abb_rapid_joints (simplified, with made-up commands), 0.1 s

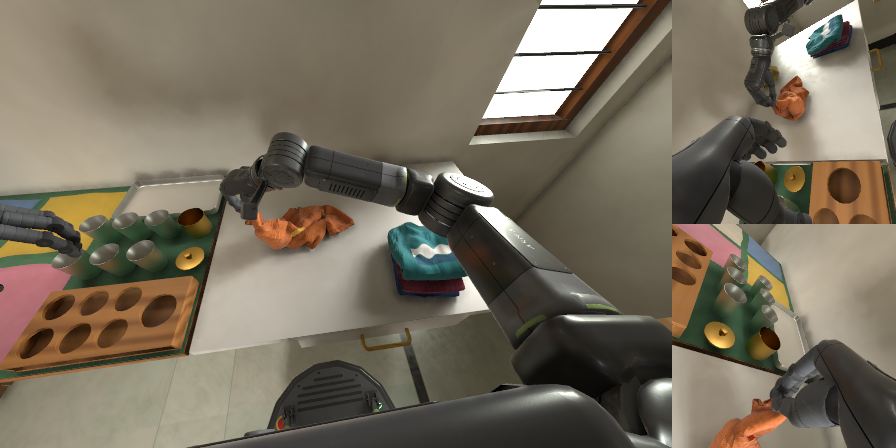R joints 77 10 -74 91 58 -57 14, 488 153 988, 19 13 -97, 41 89 20, 0, tips 15 43 124, 22 51 126, 8 54 127, -13 47 121, -28 49 110. L joints 90 102 -68 112 129 -78 -46, 306 400 1092, 4 -8 -100, -51 86 -9, 80, tips 15 1 124, 21 -94 125, 4 -95 125, -13 -94 122, -28 -96 107. Torso joints 296. Base. Head -8 48. Camera 88 -8 1382, 63 -10 -77, -14 -99 1
T_ROB_R: MoveAbsJ [77.3,9.8,-74.4,91.0,57.7,-56.7,13.7], v10, fine, tool0;
T_ROB_R: g_MoveTo 0.0;
T_ROB_R: Set_thumb [14.8,42.9,124.4];
T_ROB_R: Set_index [21.8,51.1,125.6];
T_ROB_R: Set_middle [7.9,54.3,126.7];
T_ROB_R: Set_ring [-12.8,46.9,121.2];
T_ROB_R: Set_little [-27.8,49.0,109.6];
T_ROB_L: MoveAbsJ [89.6,102.0,-68.2,112.1,128.6,-78.4,-46.3], v10, fine, tool0;
T_ROB_L: g_MoveTo 80.0;
T_ROB_L: Set_thumb [14.8,0.7,124.1];
T_ROB_L: Set_index [20.9,-94.0,125.3];
T_ROB_L: Set_middle [4.4,-94.5,125.1];
T_ROB_L: Set_ring [-13.0,-94.4,121.7];
T_ROB_L: Set_little [-27.9,-96.0,106.6];
Set_torso [295.9];
Set_base [0.0,0.0,0.0];
Set_head [-8.0,48.0];

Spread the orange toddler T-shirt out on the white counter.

T_ROB_R: MoveAbsJ [76.2,6.5,-76.4,87.0,59.3,-55.6,12.2], v200, fine, tool0;
T_ROB_R: Set_thumb [21.2,85.6,97.5];
T_ROB_R: Set_index [18.8,27.4,112.8];
T_ROB_R: Set_middle [4.8,38.2,117.9];
T_ROB_R: Set_ring [-12.7,46.7,121.1];
T_ROB_R: Set_little [-27.8,48.9,109.6];
T_ROB_L: MoveAbsJ [91.4,101.9,-69.8,111.2,128.4,-79.4,-46.9], v80, fine, tool0;
T_ROB_L: g_MoveTo 79.9;
T_ROB_L: Set_thumb [14.8,0.8,124.0];
T_ROB_L: Set_index [21.3,-94.4,125.5];
T_ROB_L: Set_middle [3.9,-94.5,125.2];
T_ROB_L: Set_ring [-13.0,-94.6,121.7];
T_ROB_L: Set_little [-27.5,-95.3,106.8];
Set_base [0.0,-0.1,0.0];
